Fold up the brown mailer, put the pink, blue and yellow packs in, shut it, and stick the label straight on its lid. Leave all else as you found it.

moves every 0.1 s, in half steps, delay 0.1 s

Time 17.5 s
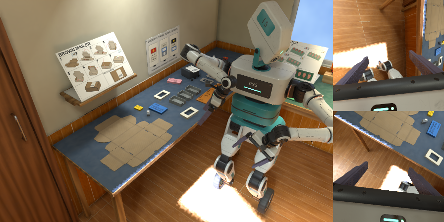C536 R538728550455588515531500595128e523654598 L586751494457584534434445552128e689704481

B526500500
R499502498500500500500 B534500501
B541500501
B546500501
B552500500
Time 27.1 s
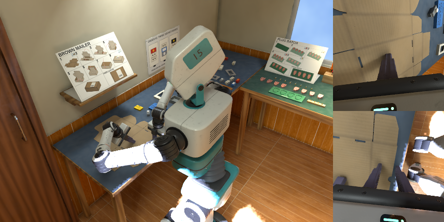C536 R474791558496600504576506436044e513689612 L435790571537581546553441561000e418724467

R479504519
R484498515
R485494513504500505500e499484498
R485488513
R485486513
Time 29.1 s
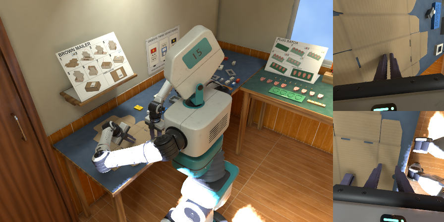C536 R471784562497600504577505436042e515684613 L434790572538580546552440561000e418724467

L499506498
L499504498
hold
R509504495501498502500 L499510498
R518510490502498506500 L501516496
R514522492 L501520496
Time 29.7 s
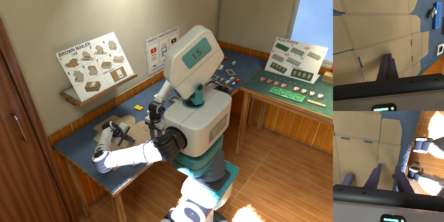C536 R472784561496600504577506437042e516684613 L434790572538580546552440561000e418724467

R508530498501498502500 L503524495
R502524499 L503526495
hold
hold
hold
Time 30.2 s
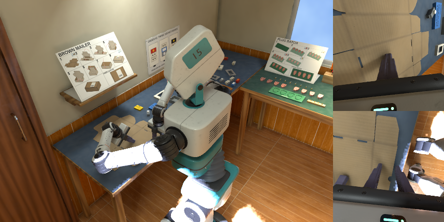C536 R474789560493600505578508438042e515687613 L434790572538580548552439560000e418724466

hold
hold
R499502502
hold
R499502502
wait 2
R499508502 L503532495
R497514503 L505538494
R496516501 L505538494
R497514503
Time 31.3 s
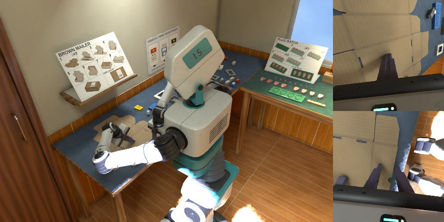C536 R474791560493600505578508438042e514688613 L434790572538579548552439560000e418725466

R492510507
R485510513
R480510517
R477508520
R480504517
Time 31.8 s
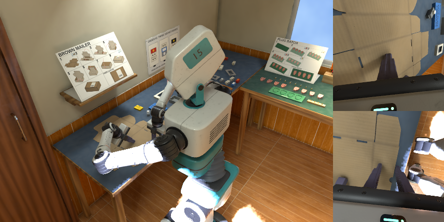C536 R473791561495600504578506438044e515689613 L434790572538579548552439560000e418725466

R483498513
R484492515
R485490511e502482499
R483488512e499484496
R485486511
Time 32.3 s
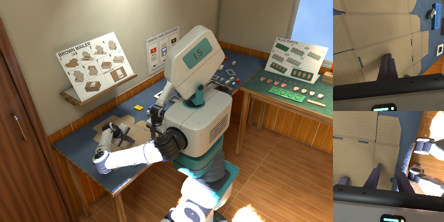C536 R472790562495600504578506438044e515688613 L434790572537579548552439560000e418725466

R483486512
R483488512
R483488512
R481488512
R479486515
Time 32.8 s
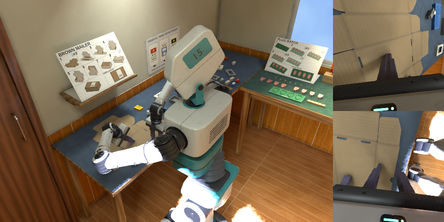C536 R472786562495600504578506438044e516686613 L434790572537579548552439560000e418725466

R476482516
R469476522
R462474526500500506500
R452476534497502509500
R500508500500500500500 L499504502499500498500
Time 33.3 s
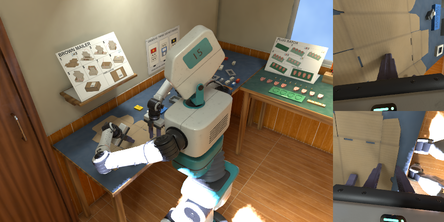C536 R469781565495600502578505438044e518683614 L434790572537579549552439560000e418725466

hold
L501504504500500500500
hold
hold
L502508499
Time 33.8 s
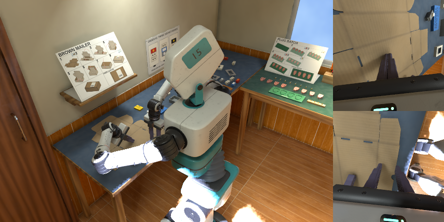C536 R470782565496600503578505438042e517684614 L433790572537579549552439560000e418725465

L500506500498500499500
L499502502494498500500
R504502499502500501500 L497500503492496500500
R513504496509498510500 L495506504492494502500
R517508493513496517500 L495512504494494502500
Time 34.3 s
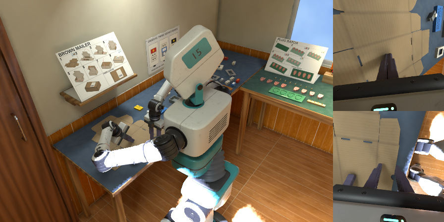C536 R470783565494600505578507438042e517684614 L433789573536581546550441563000e418724467

R511516495511496515500 L497522503496496501500
R504524499507496508500 L498530501
R499528502 L501538498
R494526506e493508496 L501544498
R486514510
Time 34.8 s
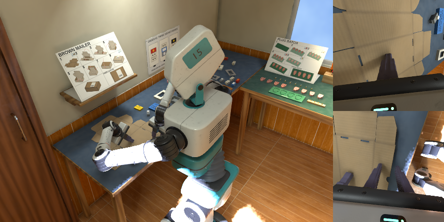C536 R472788564485598512579519442042e515685613 L432790573535581547549442565000e418724468

R483502513500500500500
R486492510
R488484510
R486478510499500498500
R485476513497500497500
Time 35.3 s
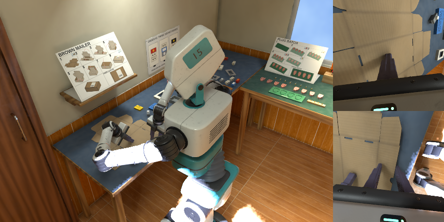C536 R469785566485598512579519442043e516683613 L432790573535581547549441565000e418724468

R481478514495500497500
R476478518495500497500
R471478521493500498500
R464480526489500499500
R459486529488500502500
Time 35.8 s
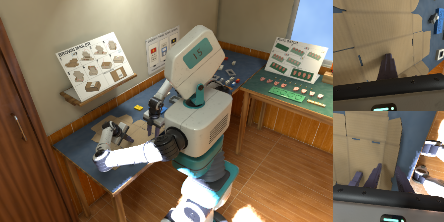C536 R466779569489599506580513441043e519681615 L432790573535581547549441565000e418724468

R457492532489500504500
R458500534489500504500
R458506534489500505500
R460512533490500507500
R461520531490500509500
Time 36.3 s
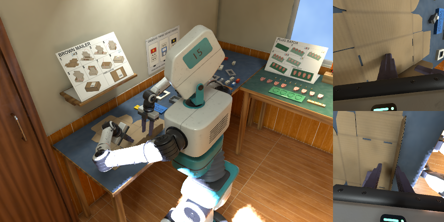C536 R455777576486599493580507440043e524685619 L432790573535581547549441565000e418724468

R463530530490500509500
R466536527492500509500
R473540521494500506500
R480540517495500504500
R485540513
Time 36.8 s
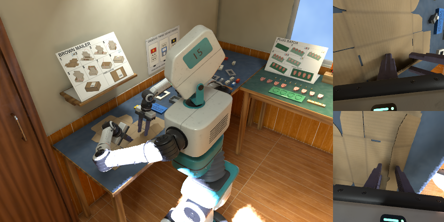C536 R449782581481597486579507439043e525692621 L432790573535581547549441565000e418724468

R487542512
R489542512 L504544499
hold
R490536509
hold
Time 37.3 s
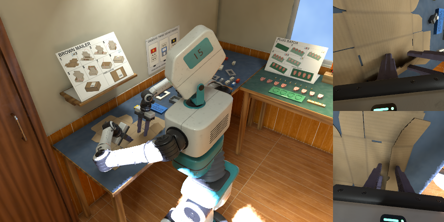C536 R448784582481597484579506439044e525694620 L432790573534581547549441564000e418724468

hold
R492528507
R495514506e500494500
R501498502503500503500
R511484495506500500500
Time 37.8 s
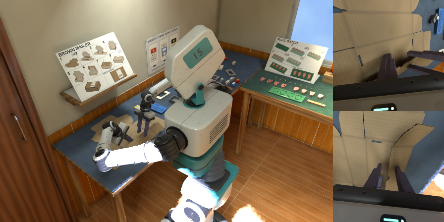C536 R448784582481597485579506439043e525693620 L432790573535581547549441565000e418724468

R519474488510500497500
R521478485511500495500
R519486486509500495500
R508494493
hold
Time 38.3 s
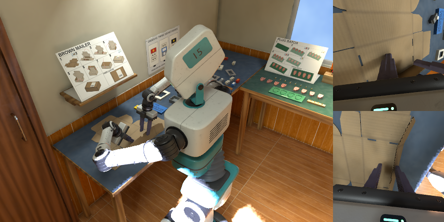C536 R454778578484598493579508440043e524686619 L432790573535581547549441565000e418724468

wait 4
R497506503
hold
hold
R517488495505490496493
R540470486510478493485
R550464487513464494500
R554468492515450493488
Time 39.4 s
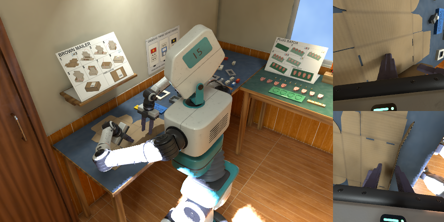C536 R458774576487599495584509447034e525683619 L432790573535581547549441565000e418724468

R551482501513442494500e520474502
R543496510509440495495e523484506
R538502516509438495500
R535502519509438495495
R534502517507438496500
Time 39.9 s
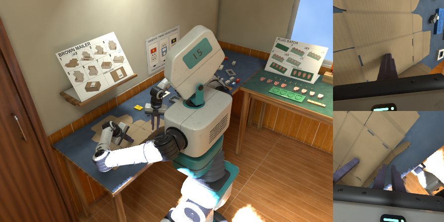C536 R472769576491600502600509499017e531677621 L432790573535581547549441565000e418724468

R536502514507438496496
R536502516509438495500
R534504517509438495494
R534508517508438498500e530496508
R535518519508442498500
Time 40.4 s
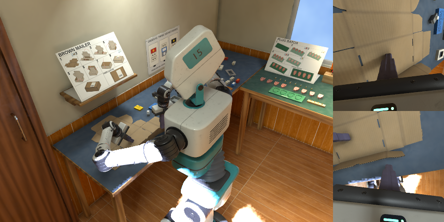C536 R482769579492600505583504556000e539677624 L432790573535581547549441565000e418724468

R527544521508460500500
R520572523507478502500
R511580522505490503500
R501570523503498503500
R483548526
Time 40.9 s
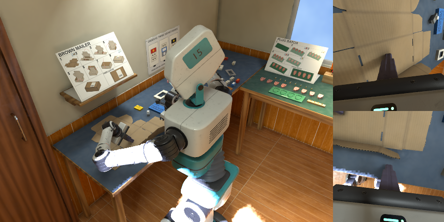C536 R489784585488599509560499580000e544685627 L432790573535581547549441565000e418724468

R470526532
R466512531500500500500e488498495
R466504531
R464498534
R464496534
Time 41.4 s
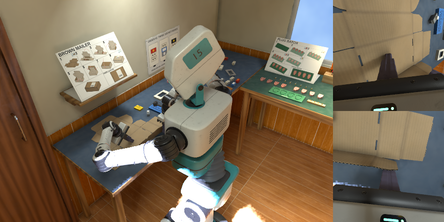C536 R483789592488599510560499580000e542686627 L432790573535581547549441565000e418724468

R464494528497500497500
R460490520494500494500
R453488510493500490500
R448488499492500488500
R448498487490500488500
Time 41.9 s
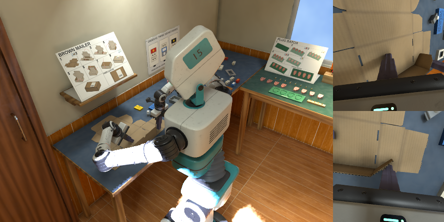C536 R473786598492600506560499580000e537686625 L432790573535581547549442565000e418724468

R451510477492500488500
R460520464496500493500
R465526454
R468532443e459512477
R484534446e466506479 L504544499496500499500
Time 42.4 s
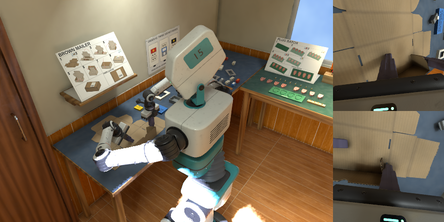C536 R463785592500600501560499580000e524688620 L432790573534581547549442565000e418724468

R496536451
R501536454
R504536472
hold
hold
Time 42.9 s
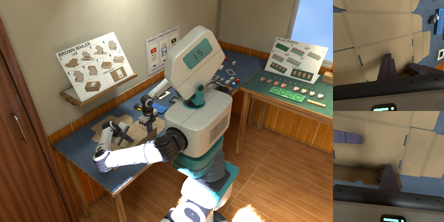C536 R461790581500600500559499581000e518690616 L432790573535581547549441565000e418724468

hold
hold
hold
R498504507
R492504521
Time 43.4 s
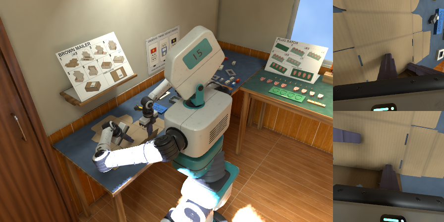C536 R461790581500600501560499580000e519689616 L432790573535581547549441565000e418724468

R488504537
R495502545
R506502546
R520504544500500500500
R529504541501500502500
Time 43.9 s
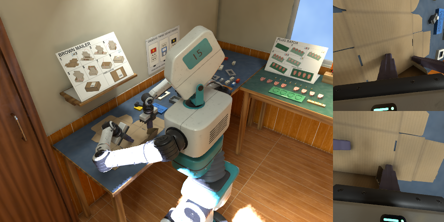C536 R462789592500600501560499580000e524690620 L432790573535581547549441565000e418724468

R529502535502500506500
R520500532504500507510
R495494539501500510508
R468488552495500512519
R448488562495500512500
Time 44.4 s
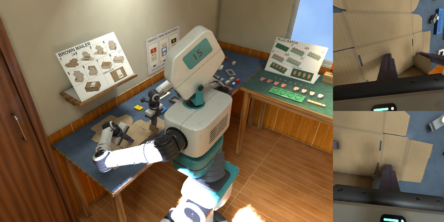C536 R466788601492600502559503580002e533689624 L432790573535581547549441565000e418724468

R438496565497500509523e486508496
R433504562
R436512557499500502528
R445516546
R457512536
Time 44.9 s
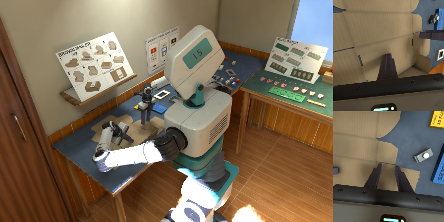C536 R448788619486599499559509580042e527694622 L432790573535581547549441565000e418724468

R475508520
hold
hold
hold
R495504506
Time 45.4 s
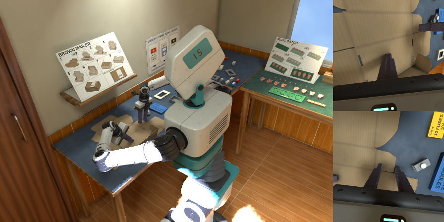C536 R446788621486599500559509580042e525696621 L432790573535581547549441565000e418724468

R494506508
R493510504
R494516502
R496518501
R499518502
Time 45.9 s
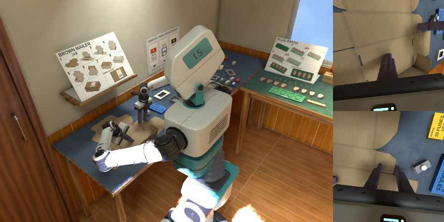C536 R445790621486599500559509580042e524697620 L432790573535581547549441565000e418724468

R496512499
R492508494
R489508491
R488506489
R489498491
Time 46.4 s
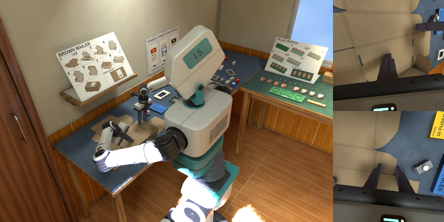C536 R444791621487599501560507580043e523697619 L432790573535581547549441565000e418724468

R488490489
R488484489
R488482487
R485482486
R485482484
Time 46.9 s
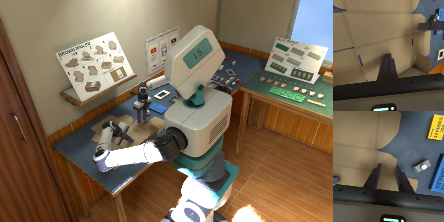C536 R444786620487599501560507580044e523695619 L432790573535581547549441565000e418724468

R482482481
R478482475497500505500
R473482466497500509500
R466484458496500514500
R461492449496500514500
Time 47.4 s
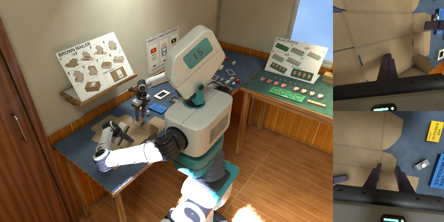C536 R441778616483599504560507580045e523690619 L432790573535581547549442565000e418724468

R458504444494498514500
R458522444492498515500e488504493
R461542449489500512500
R469558459
R478568475492500502500
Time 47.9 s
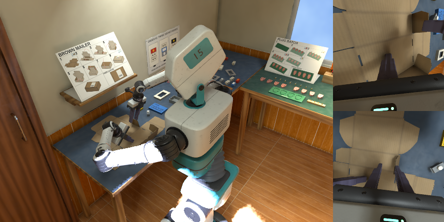C536 R431774603473596501559515580040e520687617 L432790573534581548549441564000e418724468

R488570489
R483538484 L503544497
R488528489
R491526492
R493516496 L503544497
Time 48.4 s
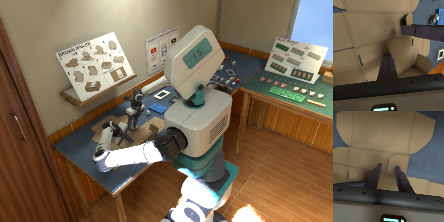C536 R428786599473596499559517579042e515695614 L432790573535581547549441565000e418724468

hold
hold
R499502502
R500490506
R501474510
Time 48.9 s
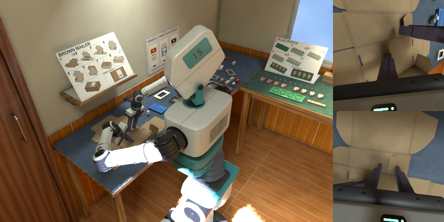C536 R428786599473596499559517579042e515695614 L432790573535581547549441565000e418724468

R507468517
R512474519
R507488517
hold
hold
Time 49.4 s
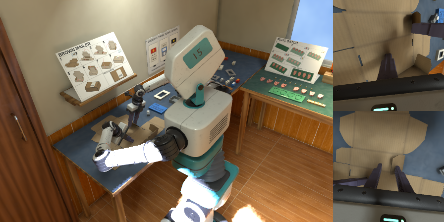C536 R431779602473596499559517579042e518691616 L432790573535581547549441565000e418724468

R499504502
hold
hold
hold
R499482504 L503516495
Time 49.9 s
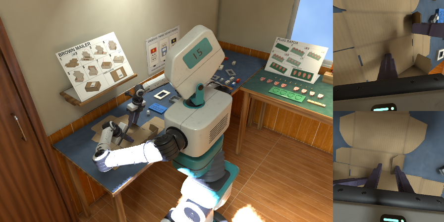C536 R431779602473596499559517579042e519691616 L432790573535581547549441565000e418724468

R501460504498498499489 L501486491
R508458491490498501500 L505450482492500502500
R520472471480498504467 L508420472493500504500
R534500448466496506500 L520422450485500513500
R542528431456492507460 L534440425474500518500
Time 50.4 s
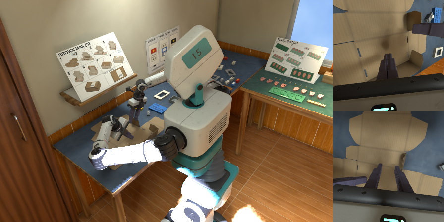C536 R435772596471594484556530577019e526691621 L435776566530586541551449569000e414714464

R535544437459492508500 L541454408468500524500
R525554451467494508500 L542466397467500529500
R514560464475496506500e516556504 L537486388466500533500
R507558475482496503500e508548498 L532504386469498535500
R504550484489498504500e501540496 L523518403476498530500
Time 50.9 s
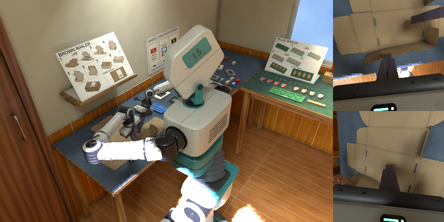C536 R441785584467584458550554568000e534704625 L444769541506598517559483579000e412703460

R501542491 L513532427482500522500
R503536497498500501500 L502556451490500514500e502514499
R504540499 L493578471499500509500e503530489
R504540499 L483578486502500506500e502532485
L477562499
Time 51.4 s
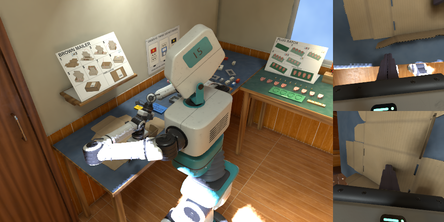C536 R441790582464581453548559565000e534710624 L446783526488599508560501580000e412703459

L468538512500500500500
L464518519
L461506522502500499500
L459502523
L459498523
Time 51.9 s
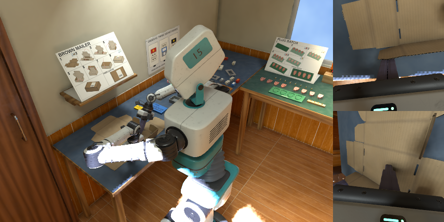C536 R441790582464581453548559565000e535711624 L436789530488599509559500580000e413707458

L460494525
L464492528497500497500
L472490532494500494500
L479486542493500490500
L487488552492500488500
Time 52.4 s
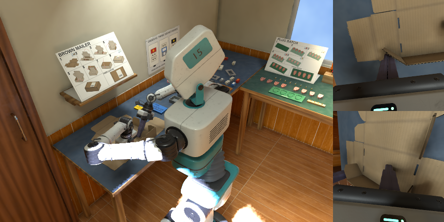C536 R441790582464581453548559565000e535711624 L428787536491599505560501580000e413706461

L498498555492500488500
L511510551493500490500
L525522549496500493500
L532526544
L534522529
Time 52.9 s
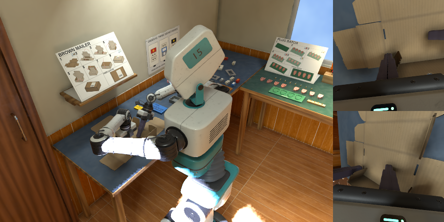C536 R441790582464581453548559565000e535711624 L431788550501600499560500580000e415707477

L534514517
L530510510
L525508505
L515506502
hold
